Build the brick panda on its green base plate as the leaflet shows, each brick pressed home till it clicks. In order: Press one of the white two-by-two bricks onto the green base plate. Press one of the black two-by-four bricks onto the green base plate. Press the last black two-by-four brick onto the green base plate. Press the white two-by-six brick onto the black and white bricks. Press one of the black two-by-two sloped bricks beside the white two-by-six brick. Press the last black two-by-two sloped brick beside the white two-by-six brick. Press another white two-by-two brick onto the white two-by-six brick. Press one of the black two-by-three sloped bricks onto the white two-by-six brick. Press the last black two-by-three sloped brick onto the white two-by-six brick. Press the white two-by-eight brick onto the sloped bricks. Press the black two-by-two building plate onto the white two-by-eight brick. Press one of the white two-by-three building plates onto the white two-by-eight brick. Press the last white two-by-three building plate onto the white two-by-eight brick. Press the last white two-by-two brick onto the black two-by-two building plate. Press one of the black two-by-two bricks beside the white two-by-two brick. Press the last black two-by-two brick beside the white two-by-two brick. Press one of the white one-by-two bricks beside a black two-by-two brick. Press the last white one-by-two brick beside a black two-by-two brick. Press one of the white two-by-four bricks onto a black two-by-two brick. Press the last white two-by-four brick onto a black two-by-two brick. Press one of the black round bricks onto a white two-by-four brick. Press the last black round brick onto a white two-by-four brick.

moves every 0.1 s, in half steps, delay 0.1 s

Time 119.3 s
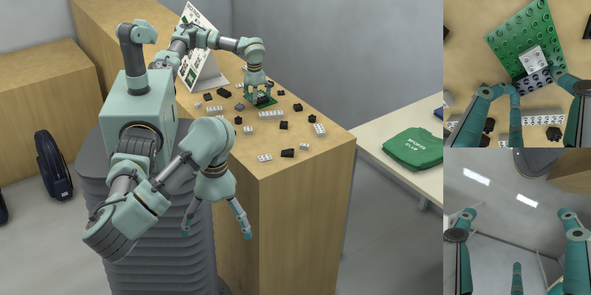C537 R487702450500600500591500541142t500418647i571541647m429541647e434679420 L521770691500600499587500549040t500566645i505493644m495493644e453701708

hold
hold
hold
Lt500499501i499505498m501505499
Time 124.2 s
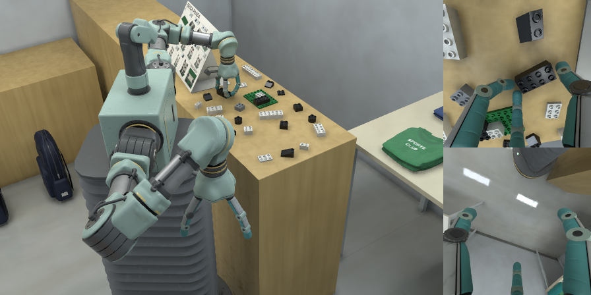C537 R487702450500600500591500541142t500418647i571541647m429541647e434679420 L493771711499600500434500575055t500578647i512493647m488493647e425697708

hold
Lt500489501i498501500m502501500
Lt500477500
Lt500478500
Lt500489500i492506495m508506495
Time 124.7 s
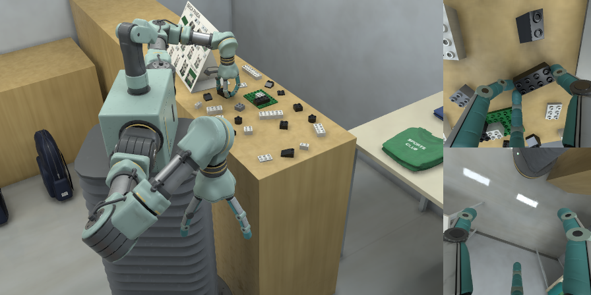C537 R486702450500600500591500541142t500418647i571541647m429541647e434679420 L493771711500600500434500575047t500566646i511491648m489491648e425697708

Lt500480500i478517483m522517483
Lt500468498i468523471m532523471
Lt500462497i471522472m529522472
L498494501500502500500i473520474m527520474
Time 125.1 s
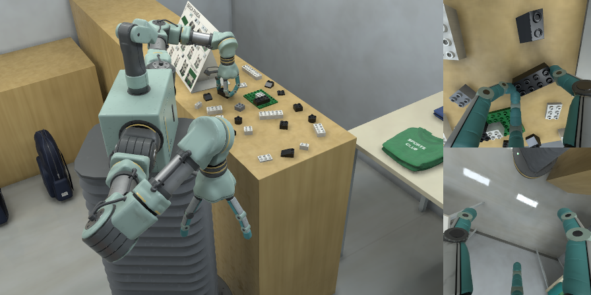C537 R487702450500600500591500541142t500418647i571541647m429541647e434679420 L493771711500600500434500575040t500566646i505493644m495493644e425697708

L500478500500512500500
L504460498500524500500
L511454496500548500500
L521458493500568500500
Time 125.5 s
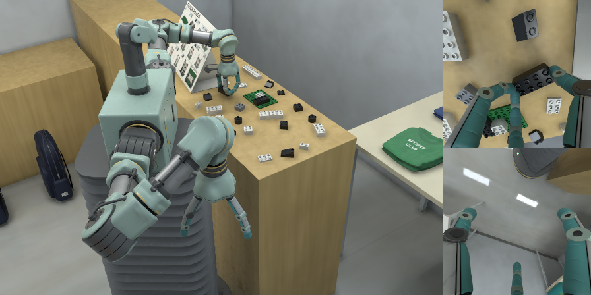C537 R486702450500600500591500541142t500418647i571541647m429541647e434679420 L494767711500600500440500580040t500566646i505493644m495493644e425696708

L533468489500584500500
L543476487500592500500
L545482486500596500500
L545488486500598500500
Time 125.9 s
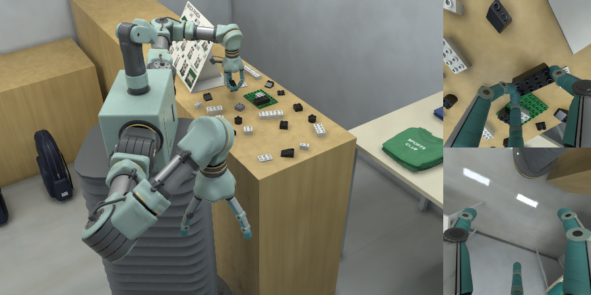C537 R486702450500600500591500541142t500418647i571541647m429541647e434679420 L500762709500600500485500599040t500566646i505493644m495493644e429695709

L541492487500596500500
L539496488500596500500
L534496491502596499500
L529498491502594499500
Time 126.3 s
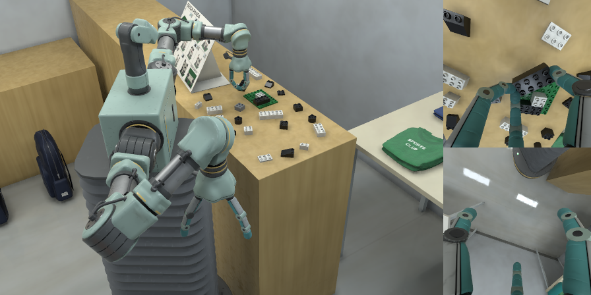C537 R487702450500600500591500541142t500418647i571541647m429541647e434679420 L507761707499600500541500591040t500566646i505493644m495493644e437695709

L523500492502586499500
L519502494500574500500
L515506494500556500500
L511508496499540498500
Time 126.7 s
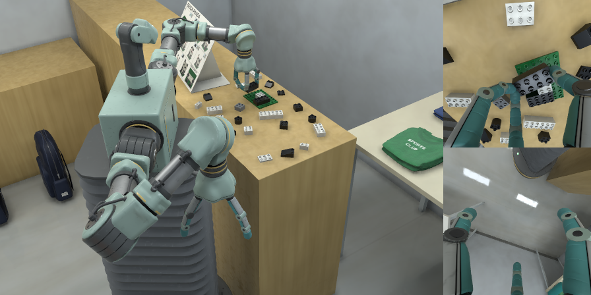C537 R487702450500600500591500541142t500418647i571541647m429541647e434679420 L512762706500600500579500561040t500566646i505493644m495493644e441696709

L505504497499522498500
Lt500461497i472520473m528520473
hold
L497498499
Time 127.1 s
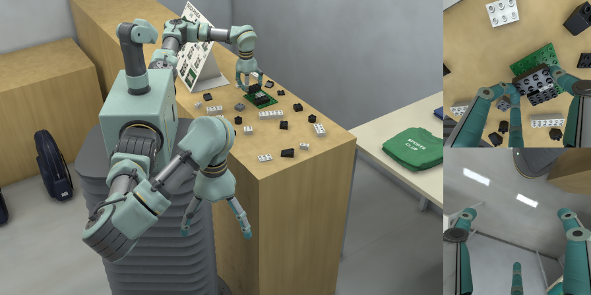C537 R486702450500600500591500541142t500418647i571541647m429541647e434679420 L513763706500600500587500550040t500566646i505493644m495493644e443697709

Li473520474m527520474
hold
L498502501
L497508504498500501500
L496520502
L498528501
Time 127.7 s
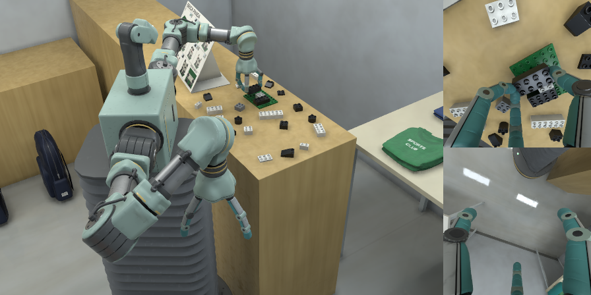C537 R487702450500600500591500541142t500418647i571541647m429541647e434679420 L513765706500600499587501550040t500566646i505493644m495493644e443697709

L499526498
L499518498
L499510498
L498506496
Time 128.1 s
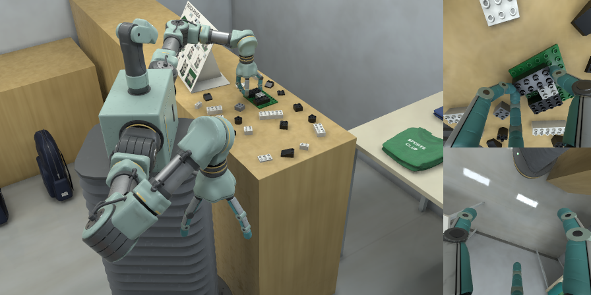C537 R487702450500600500591500541142t500418647i571541647m429541647e434679420 L513768706500600499587501550040t500566646i505493644m495493644e444698709

hold
L497502499
hold
hold
L497506499497500504500
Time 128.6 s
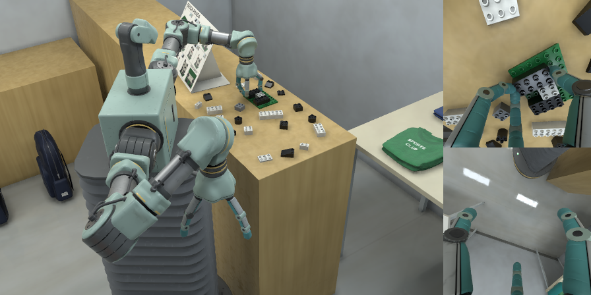C537 R486702450500600500591500541142t500418647i571541647m429541647e434679420 L513769706500600499587500550040t500566646i505493644m495493644e444698709

L496512500497500506500
L496518500
L496522500498500508500
L496528500496502509500
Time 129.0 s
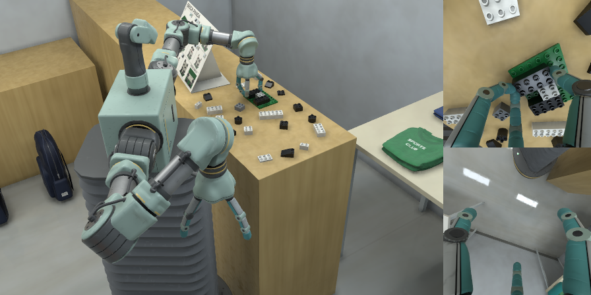C537 R486702450500600500591500541142t500418647i571541647m429541647e434679420 L513769706499600498587502550040t500566646i505493644m495493644e445698709

L496530500t500462496
L493528499
L493524499t500462497
L495512498499500503500
